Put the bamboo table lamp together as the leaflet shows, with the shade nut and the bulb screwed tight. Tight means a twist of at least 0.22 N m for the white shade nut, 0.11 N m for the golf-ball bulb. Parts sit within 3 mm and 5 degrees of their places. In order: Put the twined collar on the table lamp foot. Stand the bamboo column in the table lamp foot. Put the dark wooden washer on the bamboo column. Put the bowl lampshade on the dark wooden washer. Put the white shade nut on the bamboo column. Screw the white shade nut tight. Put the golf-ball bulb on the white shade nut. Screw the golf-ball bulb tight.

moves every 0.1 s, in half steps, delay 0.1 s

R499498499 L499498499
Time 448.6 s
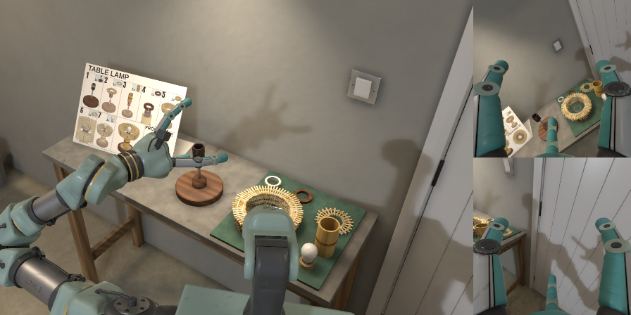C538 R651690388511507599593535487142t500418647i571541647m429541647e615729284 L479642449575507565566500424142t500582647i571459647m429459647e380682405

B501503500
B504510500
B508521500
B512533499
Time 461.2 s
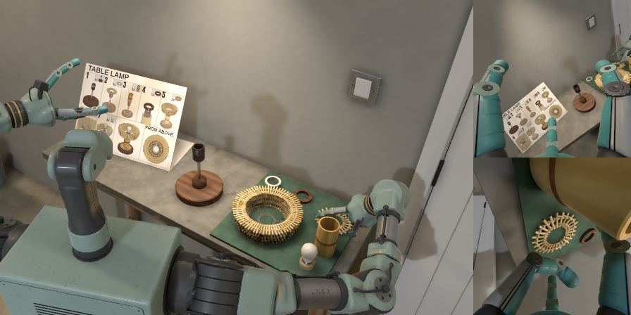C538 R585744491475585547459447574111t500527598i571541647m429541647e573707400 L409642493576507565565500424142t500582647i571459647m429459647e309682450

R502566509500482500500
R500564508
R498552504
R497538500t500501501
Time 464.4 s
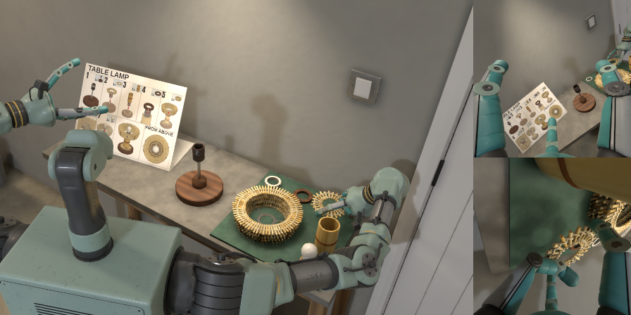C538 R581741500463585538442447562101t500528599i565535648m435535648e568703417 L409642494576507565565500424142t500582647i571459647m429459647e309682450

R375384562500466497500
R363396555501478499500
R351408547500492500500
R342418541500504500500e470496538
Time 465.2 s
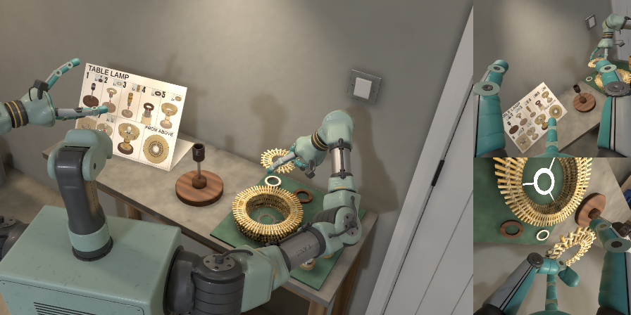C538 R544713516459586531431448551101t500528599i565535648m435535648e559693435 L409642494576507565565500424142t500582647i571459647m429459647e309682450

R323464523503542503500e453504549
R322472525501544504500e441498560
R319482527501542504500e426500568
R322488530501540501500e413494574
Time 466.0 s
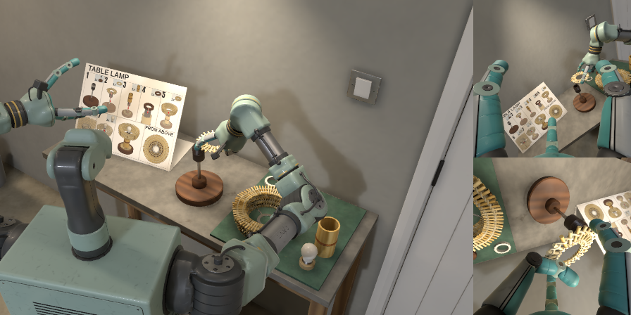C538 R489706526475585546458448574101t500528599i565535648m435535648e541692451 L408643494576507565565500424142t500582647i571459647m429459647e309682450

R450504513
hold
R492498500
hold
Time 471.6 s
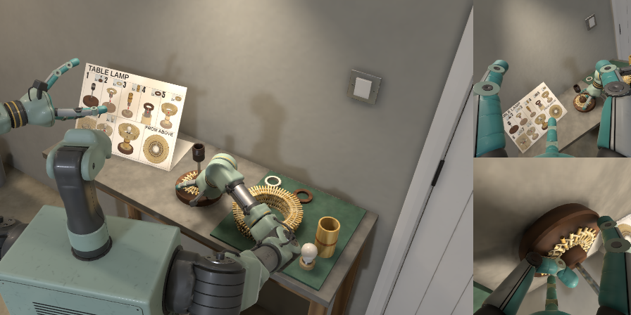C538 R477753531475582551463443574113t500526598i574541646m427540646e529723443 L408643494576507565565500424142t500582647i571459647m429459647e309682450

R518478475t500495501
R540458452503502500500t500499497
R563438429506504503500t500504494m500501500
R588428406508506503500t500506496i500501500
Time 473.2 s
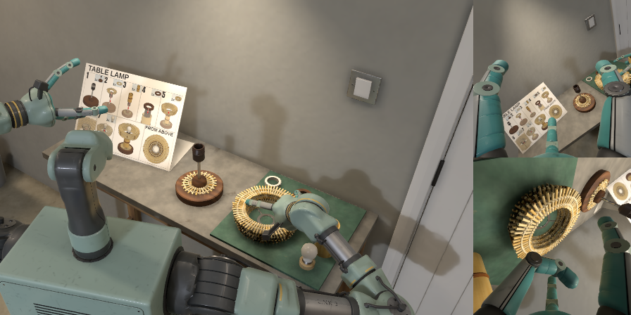C538 R532728483478568570481426565114t500526597i574542646m427542646e578701378 L409642493576507565565500424142t500582647i571459647m429459647e310682450

R581480440510506502500e512252430
R585480436510506502500
R597480425511506503500t500501502
R611480414511506503500
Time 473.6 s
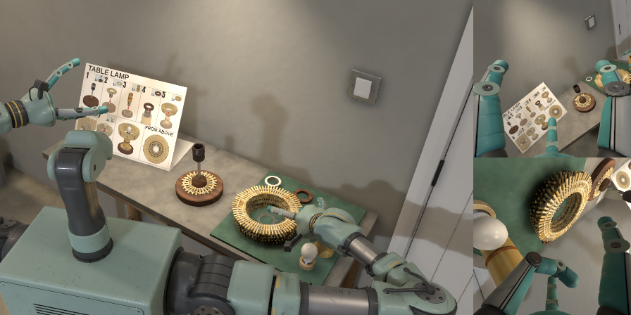C538 R547725472481563575484422561115t500527598i574542646m427542646e582668364 L409642493576507565565500424142t500582647i571459647m429459647e310682450

R621484411511506503500t500500501
R611490423508506503500t500499498
R587498444
R557502467504502502500t500499498
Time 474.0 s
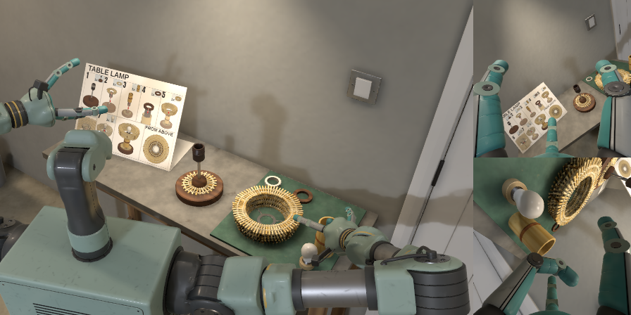C538 R564723460483559579487419557115t500527599i574542646m427542646e576644358 L409642493576507565565500424142t500582647i571459647m429459647e309682450

hold
hold
hold
hold
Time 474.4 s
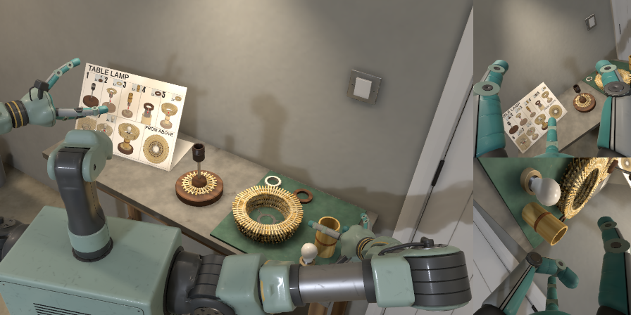C538 R571724457483557580488418556114t500526597i574542646m427542646e575641359 L409643494576507565565500424142t500582647i571459647m429459647e309682450

Rt500500501
Rt500501501
hold
Rt500501502
R494498500
Rt500500501
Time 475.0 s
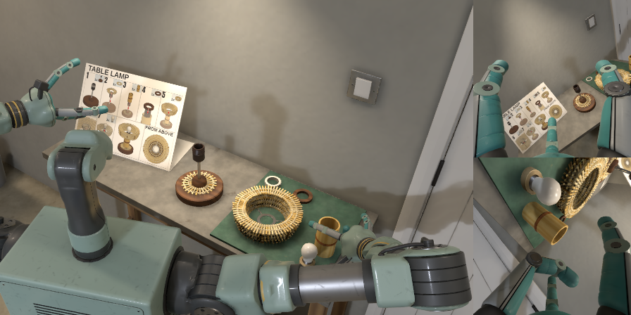C538 R572723457483557580488418556115t500527599i574542646m427542646e575641359 L409642494576507565565500424142t500582647i571459647m429459647e310682450

Rt500499498
hold
Rt500499498
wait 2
R497506506
R495516513
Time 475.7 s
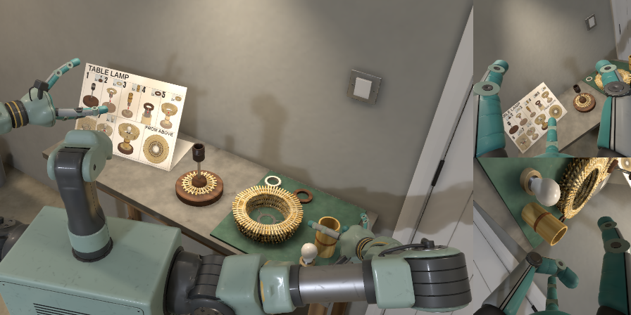C538 R571723457483557580488418556114t500526597i574542646m427542646e575641359 L409642494576507565565500424142t500582647i571459647m429459647e309682450

R492534529
R488546541t500501501
R490552545
R490550542500502500500t500501502
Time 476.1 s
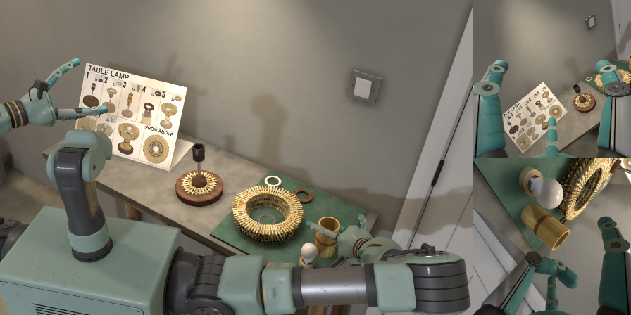C538 R570726459483557580488418556114t500526597i574542646m427542646e577647360 L409642493576507565565500424142t500582647i571459647m429459647e309682450

R491540535t500501502
R493528525t500500501
R495516515t500499498
hold
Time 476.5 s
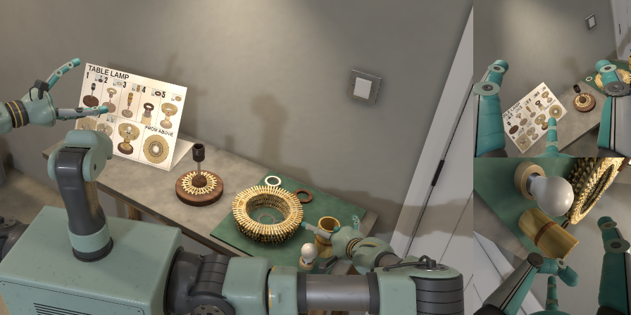C538 R569735466483557580489418556115t500528600i574542646m427542646e580658363 L409643494576507565565500424142t500582647i571459647m429459647e309682450

Rt500499498
hold
hold
hold
hold
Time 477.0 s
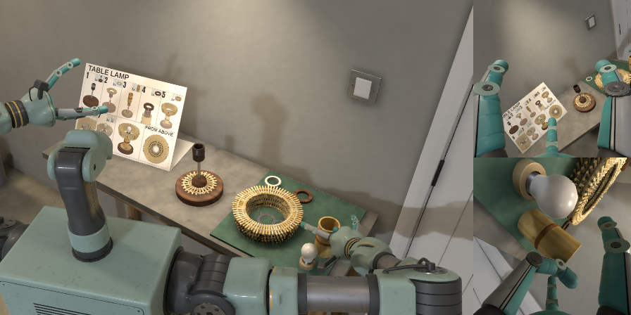C538 R569736468483557580489418556114t500526597i574542646m427542646e581660364 L409642493576507565565500424142t500582647i571459647m429459647e309682450

Rt500500501
R496496496
Rt500501502
hold
Rt500501502
Rt500500501
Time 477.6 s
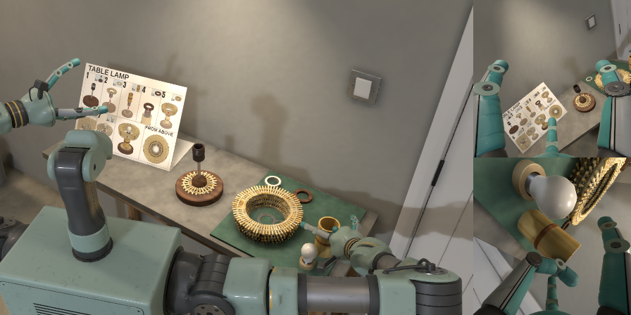C538 R569736467483557580489418556115t500527599i574542646m427542646e581660364 L409642493576507565565500424142t500582647i571459647m429459647e309682450

Rt500499498
hold
Rt500499498i499500500m502499500
Rt500500499i494498502m508496503
Ri484491506m516491506
Ri484491506m516491505
Ri484491504m516491504
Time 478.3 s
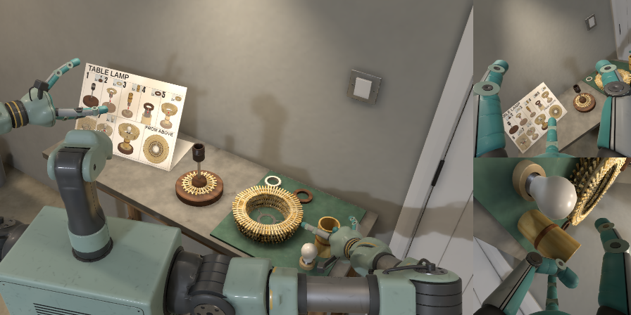C538 R569736467483557580489418556104t500527597i567539648m434538649e581660363 L409642493576507565565500424142t500582647i571459647m429459647e309682450

Rt500500501i484491503m516491503
Ri484491502m516491501
Rt500500502i484491501m516491501
Rt500501502i488493500m512493500
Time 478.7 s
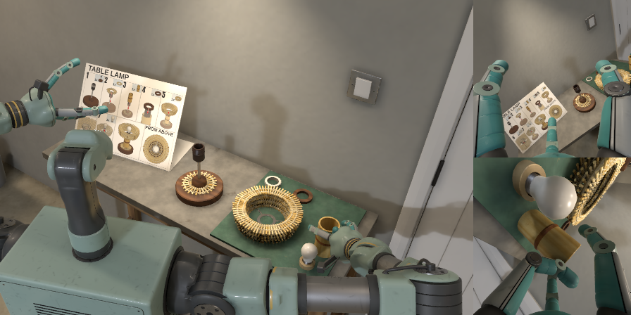C538 R569736467483557580489418556077t500527598i549529653m452528653e581660363 L409642494576507565565500424142t500582647i571459647m429459647e309682450

Ri492495499m509495499
Rt500501501i494497498m506497498
Rt500501502i494497498m505497498
Ri492497498m507497498
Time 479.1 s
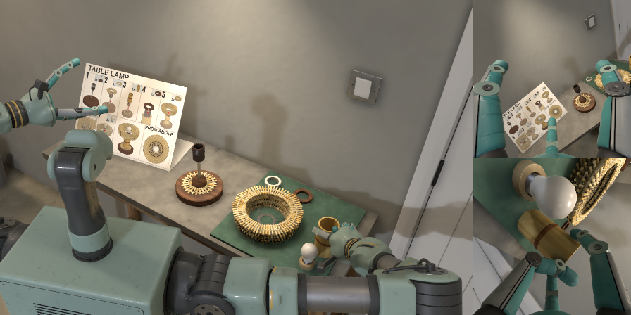C538 R569736467483557580489418556058t500528600i537521653m465520653e581660363 L409642493576507565565500424142t500582647i571459647m429459647e309682450

Rt500500502i489495498m510497498
Ri486495497m511497498
Ri485495497
hold
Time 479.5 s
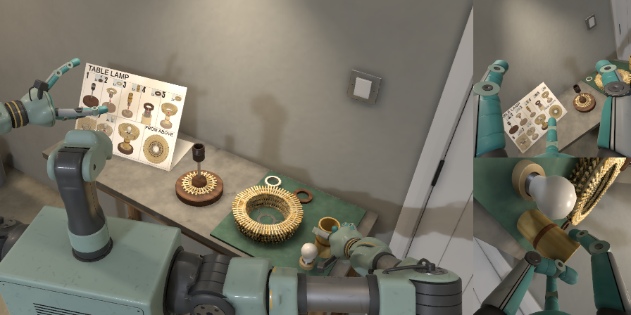C538 R569736467483557580489418556056t500528602i535519652m465518652e581660363 L409642493576507565565500424142t500582647i571459647m429459647e309682450

R499490499
R499474501
R488444511
R472408526499502499500
R444388543499504499500
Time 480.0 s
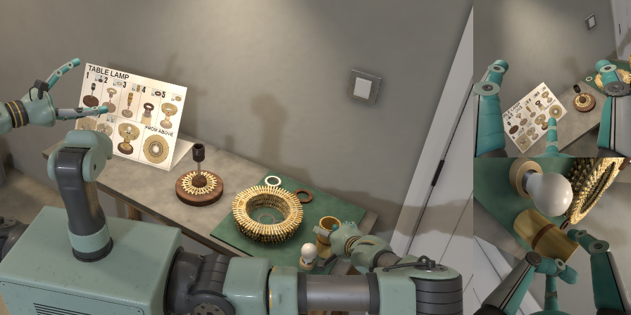C538 R569734468483557580489418556055t500528603i534517651m464517652e580657364 L409643494576507565565500424142t500582647i571459647m429459647e309682450

R418382559499506499500
R399390568e501488540
R391404570500504500500e500482565
R388416573e493460590
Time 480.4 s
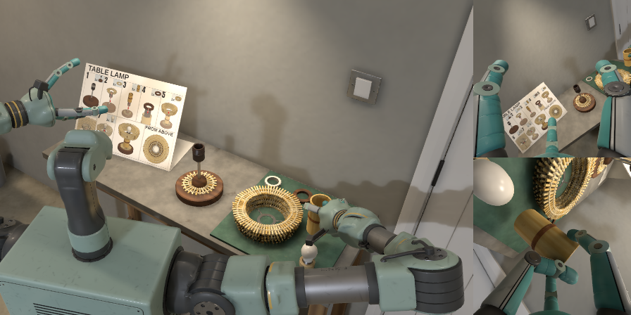C538 R559717476486558580489419557055t500528603i534517651m464517652e579651367 L409642493576507565565500424142t500582647i571459647m429459647e309682450

R379422578e485446614
R366422587
R354426593501498501500
R346430598503496503500
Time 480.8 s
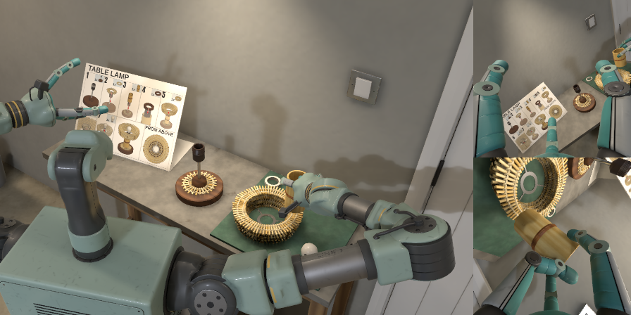C538 R545707486487559580490419558055t500528603i534517651m464517652e578644381 L409643494576507565565500424142t500582647i571459647m429459647e310682450

R344436599503494503500
R343438601503492503500e417436655
R344444599e404440650
R344446599501494501500e392446642
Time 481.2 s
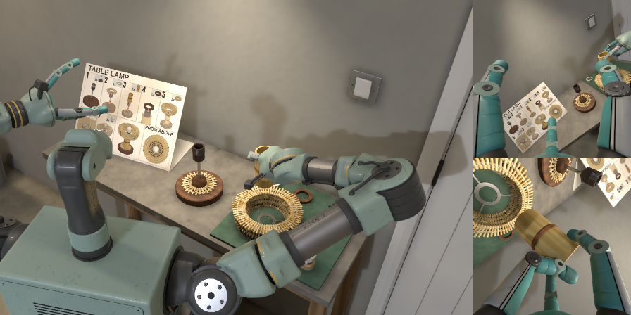C538 R520696502486558580489419557055t500528603i534517651m464517652e568632404 L409643494576507565565500424142t500582647i571459647m429459647e309682450

R353454594e397464630
R365460586e408490616
R376466578503498500500e440540609
R394472567e470588603
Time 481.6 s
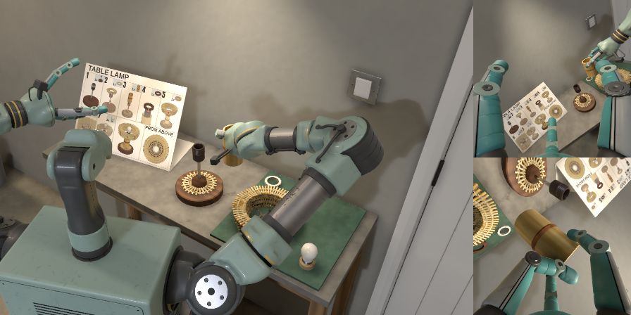C538 R498689517484558580488419557055t500528603i534517651m464517652e553625424 L408643494576507565565500424142t500582647i571459647m429459647e309682450

R416478553501498501500e493622593
R449486533e503612568
hold
hold
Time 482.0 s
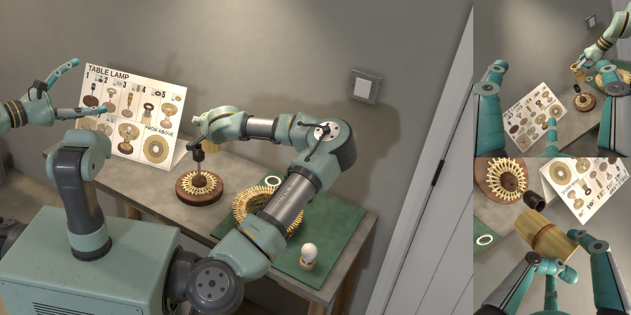C538 R483686527483558580488419557055t500528603i534517651m464517652e549638438 L408643494576507565565500424142t500582647i571459647m429459647e309682450

R499494499
hold
hold
hold
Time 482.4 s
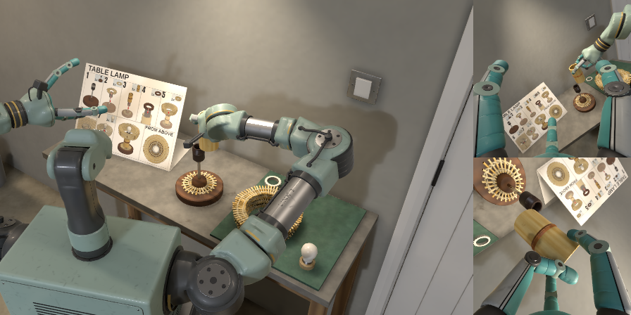C538 R482685528483558580488419557055t500528603i534517651m464517652e550643440 L408643494576507565565500424142t500582647i571459647m429459647e309682450

hold
hold
hold
R503496494
R504496496
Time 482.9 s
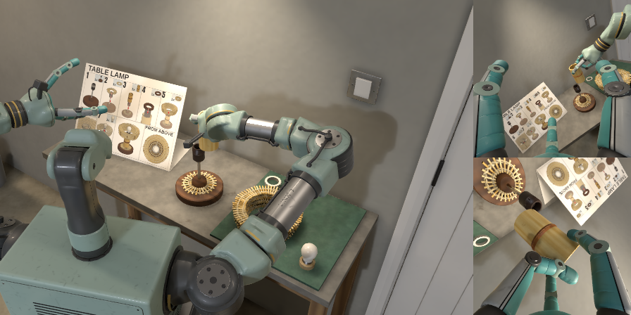C538 R482685528483558580488418557055t500528603i534517651m464517652e550643440 L408643494576507565565500424142t500582647i571459647m429459647e309682450

hold
hold
R503498497
hold
hold
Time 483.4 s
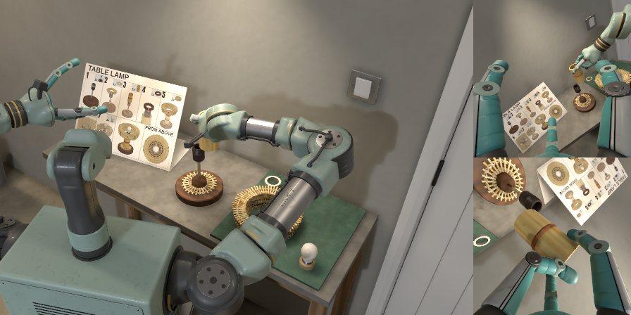C538 R482685528483558580488418557055t500528603i534517651m464517652e550643440 L408643494576507565565500424142t500582647i571459647m429459647e309682450

hold
R509496495
R523492493500502500500
R543488488501504501500
R565482482
R585478474501506501500e552508447
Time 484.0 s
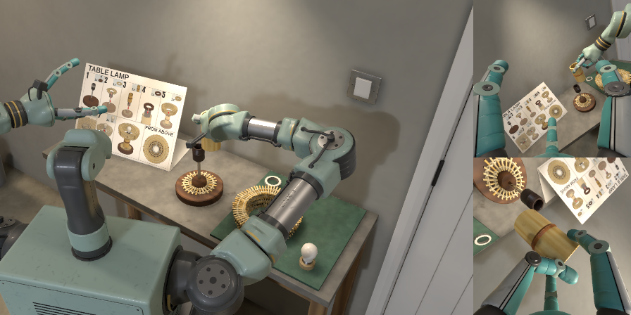C538 R484685527483558580488418557055t500528603i534517651m464517652e551643438 L408643494576507565565500424142t500582647i571459647m429459647e309682450

R606474465501506501500
R622472456501508501500
R637470445501508501500
R646470431501508501500
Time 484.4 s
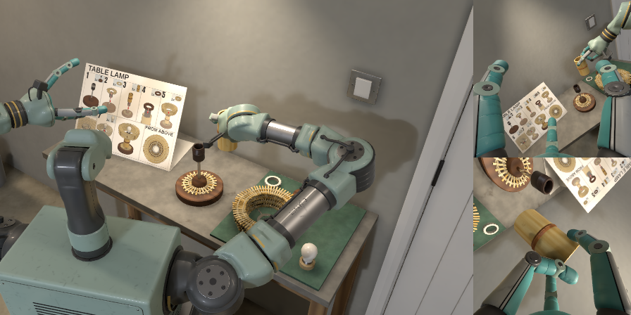C538 R499682523485557581491418556055t500528603i534517651m464517652e560643429 L408643494576507565565500424142t500582647i571459647m429459647e309682450

R649474417501508501500
R649478405
R642484394501504501500
R632492387503502500500
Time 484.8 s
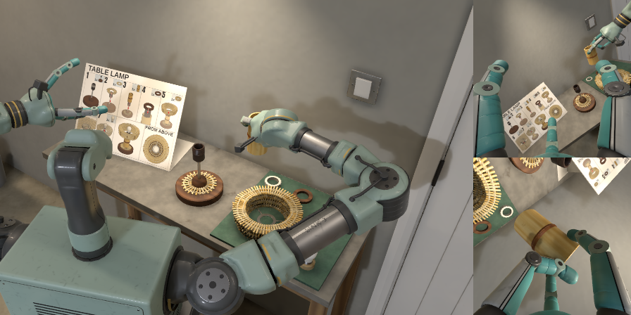C538 R518678514488556582493417556055t500528603i534517651m464517652e572645409 L408643494576507565565500424142t500582647i571459647m429459647e309682450

R618498384503500500500
R602506380501496501500
R583512381501494501500
R563520385501490501500
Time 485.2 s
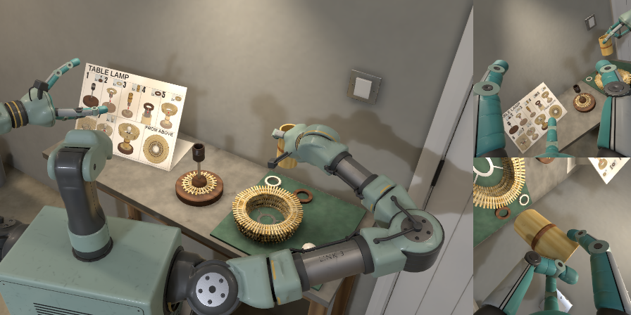C538 R540677496488555583494417555055t500528603i534517651m464517652e580655386 L409642493576507565565500424142t500582647i571459647m429459647e309682450

R546522393503488503500
R528524404501486501500
R514524414501484501500
R502522428501484501500e493574442 Le501504501
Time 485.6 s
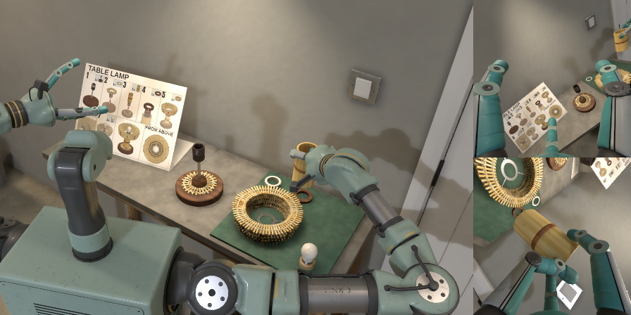C538 R549681480483554582492416554055t500528603i534517651m464517652e582668368 L409642493576507565565500424142t500582647i571459647m429459647e309682450

R496518442501486501500
R492514456501488501500
R491508470
hold
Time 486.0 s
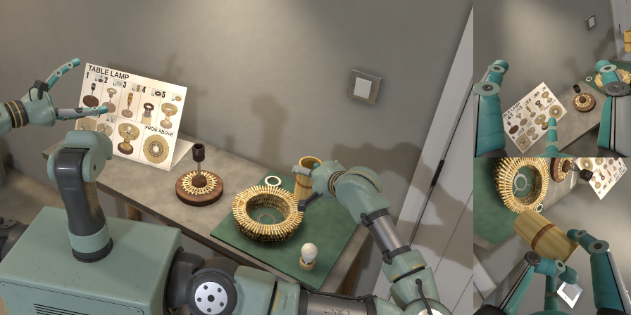C538 R549684470477553581489415552055t500528603i534517651m464517652e581679359 L409642493576507565565500424142t500582647i571459647m429459647e310682450

hold
R499498496500498500500
R497498497
hold
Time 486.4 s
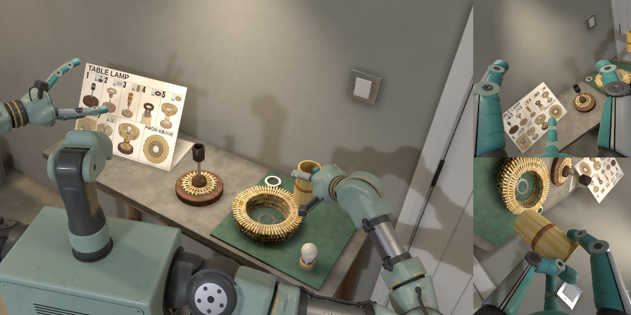C538 R548685468475553581488415552055t500528603i534517651m464517652e580681358 L409642494576507565565500424142t500582647i571459647m429459647e310682450

hold
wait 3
R496496498
hold
hold
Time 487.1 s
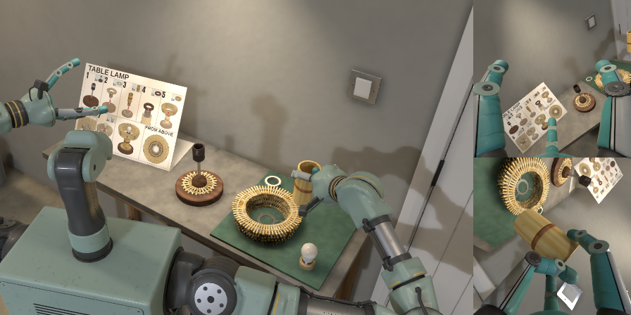C538 R548685468474553581488415552055t500528603i534517651m464517652e580681358 L409642494576507565565500424142t500582647i571459647m429459647e310682450

hold
hold
hold
Re500506508
hold
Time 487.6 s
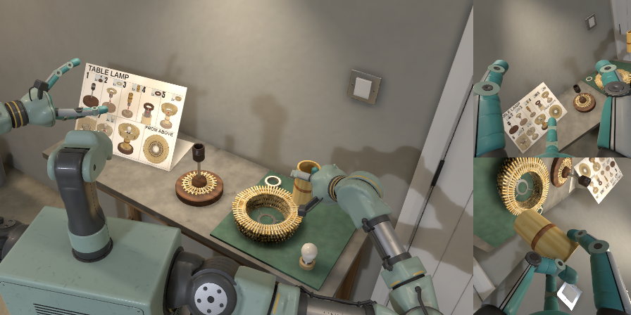C538 R548685468474553581488415552055t500528603i534517651m464517652e580681358 L409643494576507565565500424142t500582647i571459647m429459647e310682450

Re501520510
Re501526513
Re499534523
Re499536523
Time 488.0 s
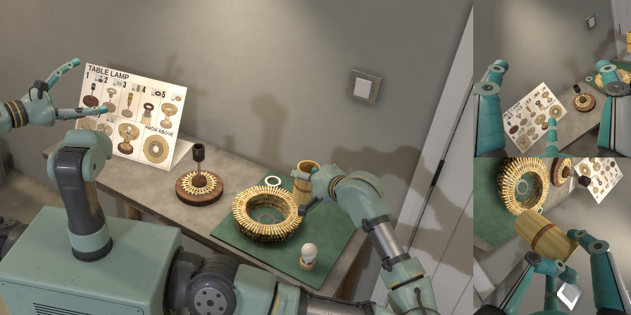C538 R548685468475553581487415552055t500528603i534517651m464517652e580683359 L409643493576507565565500424142t500582647i571459647m429459647e309682450

Re499538523
Re497542530
Re496548534
Re494554541
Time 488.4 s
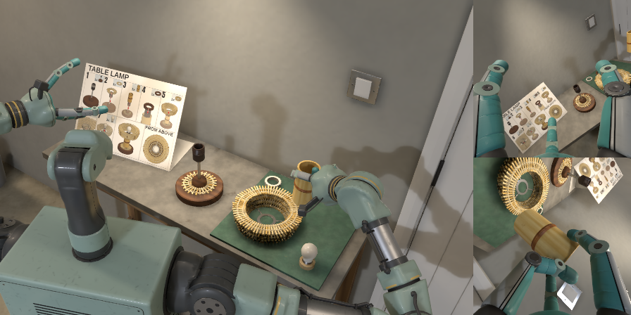C538 R548685468474553581488415552055t500528603i534517651m464517652e580689362 L409643494576507565565500424142t500582647i571459647m429459647e309682450

Re491558546
R499498499e488562552
Re485562557
Re483562562
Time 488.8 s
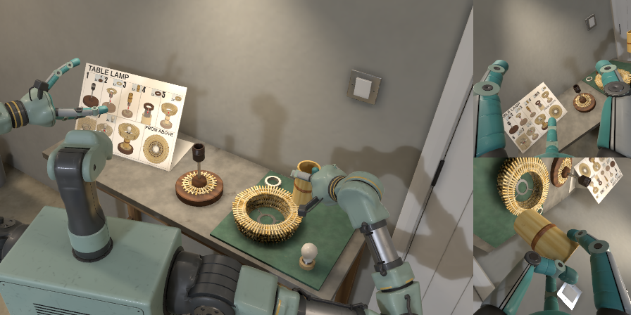C538 R548685468474553581488415552055t500528603i534517651m464517652e579698369 L409643494576507565565500424142t500582647i571459647m429459647e310682450

Re480560564
Re483548556
hold
hold
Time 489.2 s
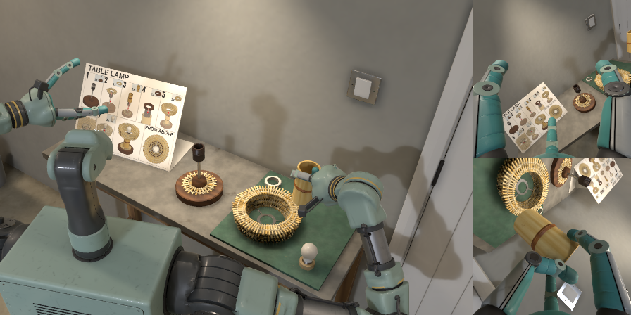C538 R548685468474553581488415552055t500528603i534517651m464517652e576707377 L409643494576507565565500424142t500582647i571459647m429459647e309682450

hold
hold
hold
hold
R488496508
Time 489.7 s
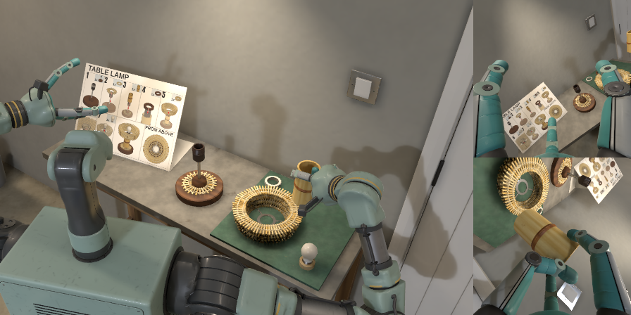C538 R548685468474553581488415552055t500528603i534517651m464517652e576709379 L409642493576507565565500424142t500582647i571459647m429459647e310682450

R474494521
R444492546e503478554
R418490570e500474589
R393492593500498500500e487478628
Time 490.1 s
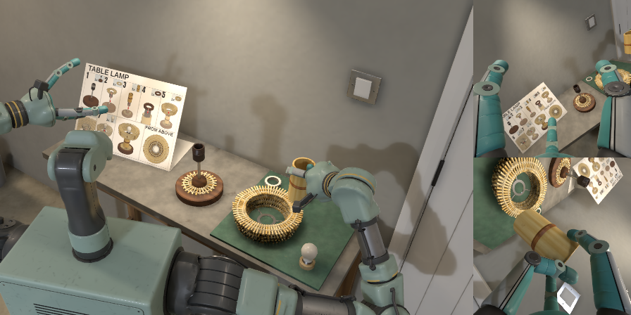C538 R544685472474553581488416552055t500528603i534517651m464517652e576707382 L409642493576507565565500424142t500582647i571459647m429459647e310682450

R376492608500496500500e470486660
R367492616e453492676
R365490619501494499500e433496681
R363490620500494497500e417498679
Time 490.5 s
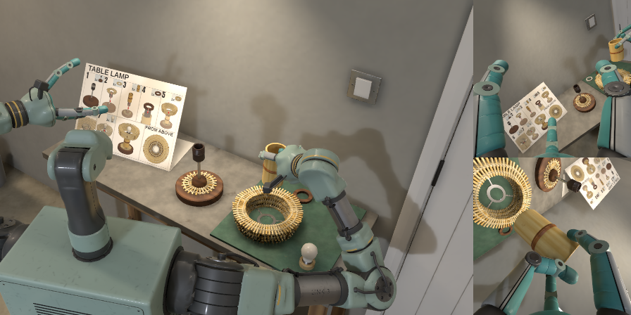C538 R526684488473554580487416553055t500528603i534517651m464517652e573705402 L409643494576507565565500424142t500582647i571459647m429459647e310682450

R362490618500494497500e402500671
R360492620500494497500e388502662
R362494618
R362494618501496499500
